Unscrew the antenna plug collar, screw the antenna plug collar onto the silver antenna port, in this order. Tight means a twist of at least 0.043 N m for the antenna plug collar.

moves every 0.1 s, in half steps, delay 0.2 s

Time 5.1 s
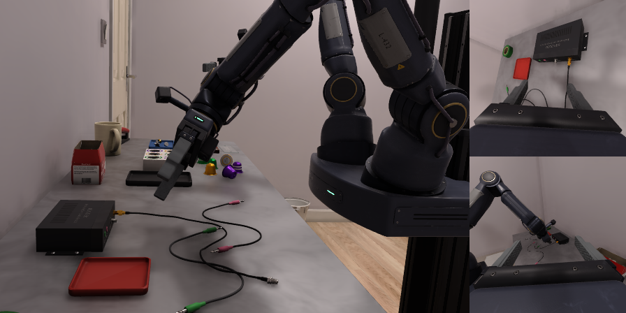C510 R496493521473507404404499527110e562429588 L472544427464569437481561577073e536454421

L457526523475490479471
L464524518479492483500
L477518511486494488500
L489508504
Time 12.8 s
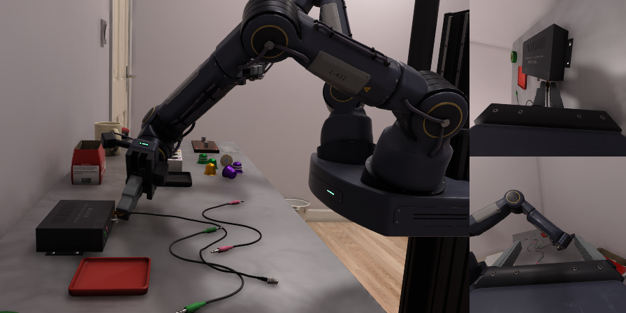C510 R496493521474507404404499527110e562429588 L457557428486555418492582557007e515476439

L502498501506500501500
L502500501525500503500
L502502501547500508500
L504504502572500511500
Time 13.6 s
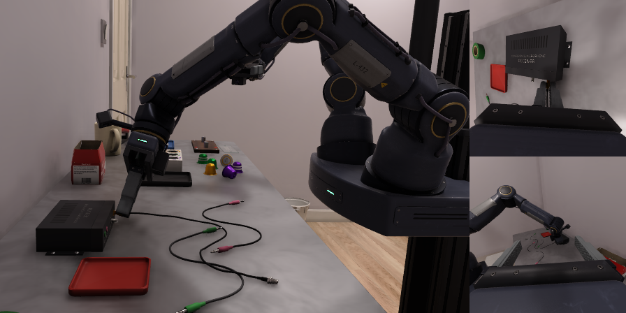C510 R496493521474507404404499526110e562429588 L457557428480588456487542590007e527467418

L505502507603498513500
L505502507598498513500
L505500507590500511500
L504498504572500509500
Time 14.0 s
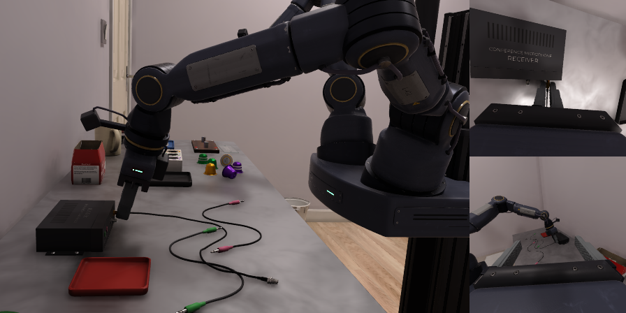C510 R496493521474507404404499526110e562429588 L457557429470591530487465593007e547481389

L504498504552500508500
L505498503527500504500
hold
hold
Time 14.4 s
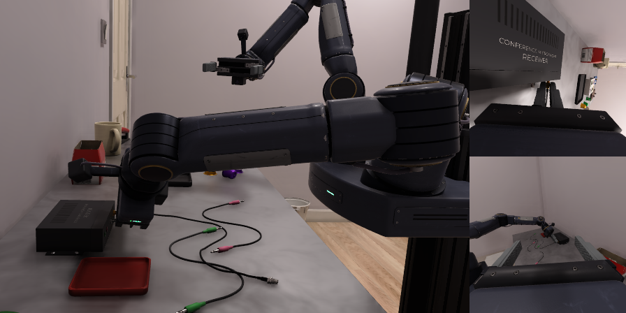C510 R496493521474507404404499526110e562429588 L457556430463559572491421560007e556509380

L502498501500500500500
hold
hold
hold
hold
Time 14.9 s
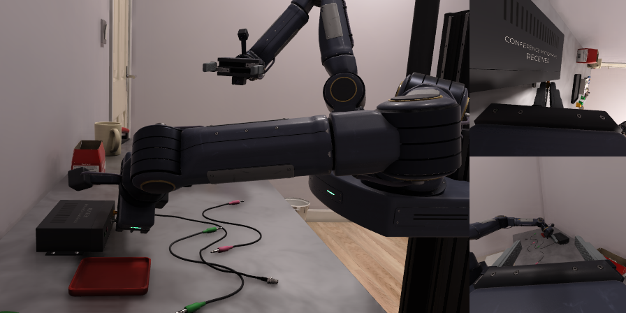C510 R496492521474507404404499526110e562429588 L457556430462556574492419558007e556511380

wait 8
L502498501500500500514
L502498501500500500507
hold
hold
L502500501487502498500
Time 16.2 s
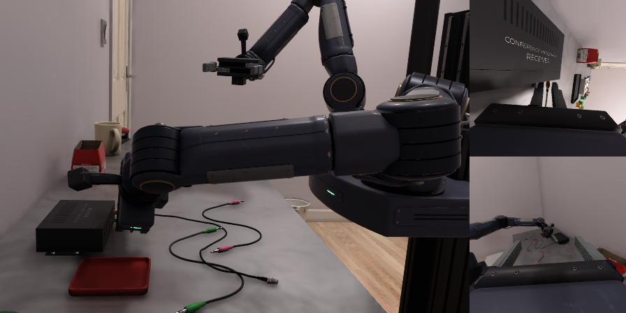C510 R496493521474507404404499526110e562429588 L457556430462556574491419557021e556511380

L504502502467502495500
L503502504442502491500
L502502501419500487500
L503500499402500485500
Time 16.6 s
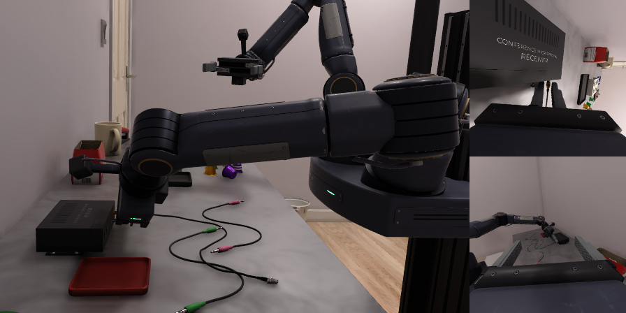C510 R496493521474507404404499527110e562429588 L457557430465568564490429570014e555505381

L504498496396500484500
L504496493394500485500
L501494494389500485500
L501494494391500486500e402486648
